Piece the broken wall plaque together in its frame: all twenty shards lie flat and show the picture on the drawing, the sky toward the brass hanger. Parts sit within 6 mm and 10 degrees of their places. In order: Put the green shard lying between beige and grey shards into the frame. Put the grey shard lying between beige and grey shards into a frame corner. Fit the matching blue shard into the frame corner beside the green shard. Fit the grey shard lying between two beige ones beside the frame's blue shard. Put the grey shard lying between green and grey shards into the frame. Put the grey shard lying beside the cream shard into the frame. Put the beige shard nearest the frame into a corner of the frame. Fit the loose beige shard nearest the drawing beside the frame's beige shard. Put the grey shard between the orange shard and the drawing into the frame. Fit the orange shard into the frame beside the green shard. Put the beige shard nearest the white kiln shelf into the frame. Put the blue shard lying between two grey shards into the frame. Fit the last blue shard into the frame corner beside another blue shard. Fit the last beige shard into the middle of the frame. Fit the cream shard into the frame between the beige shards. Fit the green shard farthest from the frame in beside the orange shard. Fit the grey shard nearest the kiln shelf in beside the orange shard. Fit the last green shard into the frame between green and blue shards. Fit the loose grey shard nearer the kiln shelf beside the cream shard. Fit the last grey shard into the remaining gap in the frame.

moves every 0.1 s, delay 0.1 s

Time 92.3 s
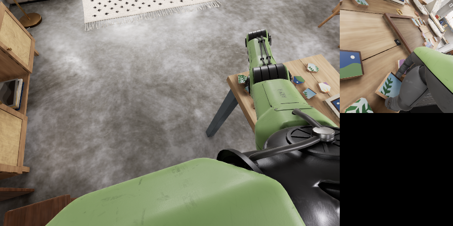C563 R598660363486598489563500422030t515515624i515576625m507543564r490542557e568592321 E483564

R506493519508475503500
R505494519508470502500m500501499r500501499
R504496515507468501500
R502498511506466499500
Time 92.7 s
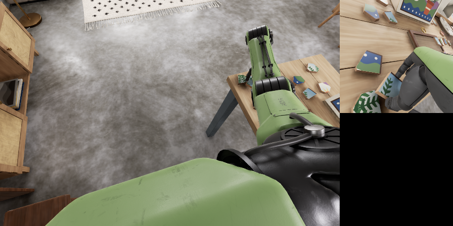C563 R600657371486599494587509451031t515515624i515576625m506545563r490543556e572598315 E483564

R499500507504466498500
R497501503503466497500
R495501500502466496500
R492501497501466495500
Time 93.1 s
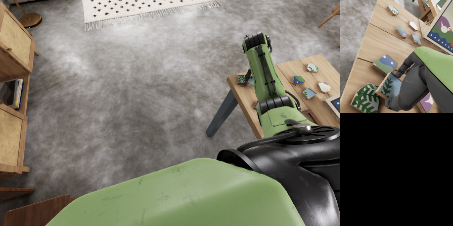C563 R600657373493600493600507499031t515515624i515576625m506545563r490543555e577605303 E483564

R490501495500467494500
R489500494499467494500
R488499493499467493500
R487498492499468492500
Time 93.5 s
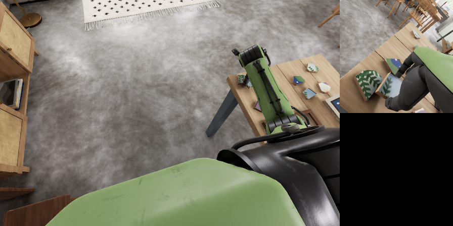C563 R597657371506600492589499546031t515515624i515576625m506545563r490543555e584610291 E483564

R487497492499471493500
R488496493499476494500
R490497495499482495500
R493497497500487496500
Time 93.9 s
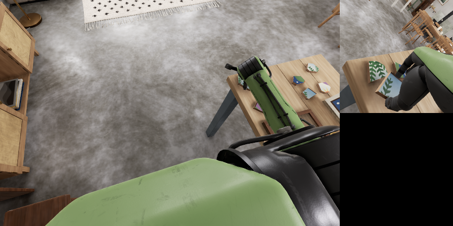C563 R593656368519598496563491577031t515515624i515576625m506545563r490543555e590610280 E483564

R495498499500492498500
hold
hold
hold
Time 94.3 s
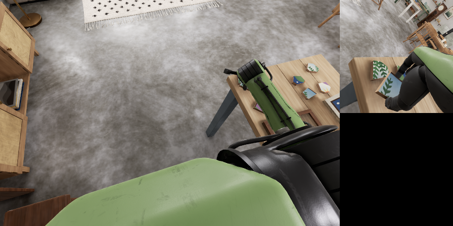C563 R591655367522598498555490583031t515515624i515576625m506545563r490543555e592610277 E483564

hold
B500500497
B501500489
B502500475
R501500499 B503500461
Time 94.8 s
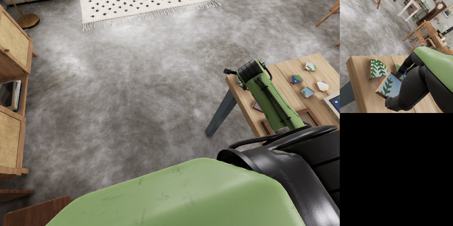C563 R591655367522598498556490583031t515515624i515576625m506545563r490543555e592610277 E483564

B504500450
B505500440
R500500499 B505500432
R500500499500500500500 B506500425
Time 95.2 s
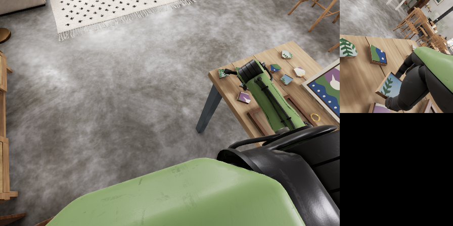C563 R592655367522598498556490582031t515515624i515576625m506545563r490543555e591610279 E483564

B506500422
B507500419
B506500420
B506500423
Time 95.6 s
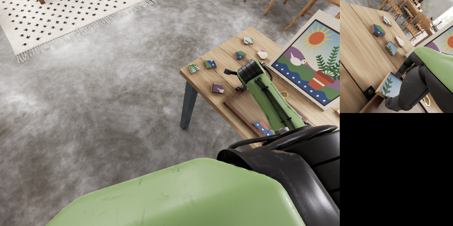C563 R592655367522598498556490582031t515515624i515576625m506545563r490543555e591610279 E483564

B506500429
B506500436
B504500445
B503500457
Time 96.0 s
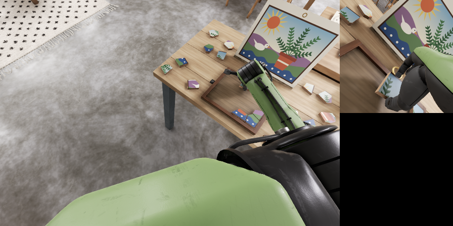C563 R592655367522598498556490582031t515515624i515576625m506545563r490543555e591610278 E483564

R500499500 B503500470
B502500483
R498499502
hold
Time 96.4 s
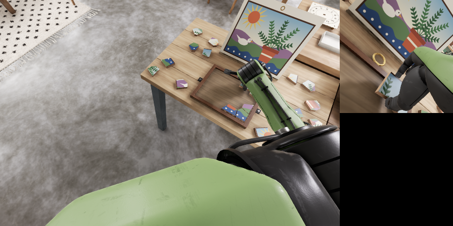C563 R592655367522598498556490582031t515515624i515576625m506545563r490543555e592610277 E483564

hold
hold
hold
R499503499500499500500 B500500500
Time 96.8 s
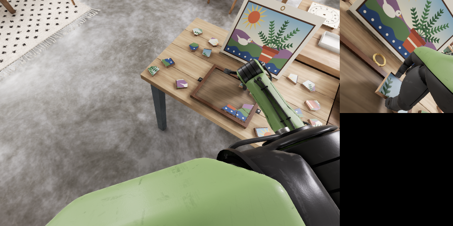C563 R591655367522598498556490582031t515515624i515576625m506545563r490543555e592610277 E483564

R499506498
R500507498500499501500
R500506499
R500506500500500501500
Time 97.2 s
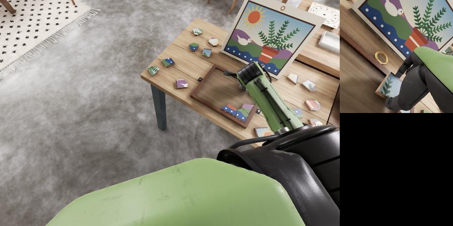C563 R591657367521598498555490583031t515515624i515576625m506545563r490543555e592610276 E483564

R500506500
R500506500
R500505500500500501500
hold
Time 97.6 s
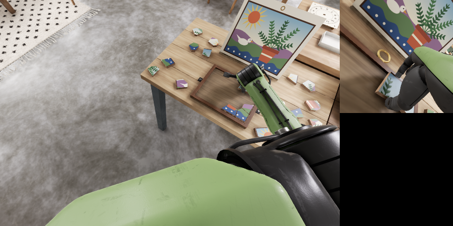C563 R591660367520598498555491583031t515515624i515576625m506545563r490543555e591611276 E483564

R501501500
hold
R502499500
hold
hold
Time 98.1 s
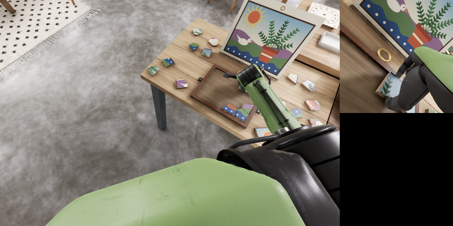C563 R592661367520598498555491583031t515515624i515576625m506545563r490543555e591611276 E483564

R500500500
hold
R500500500499500500500
R501500500
R501500500499500499500
R501501500
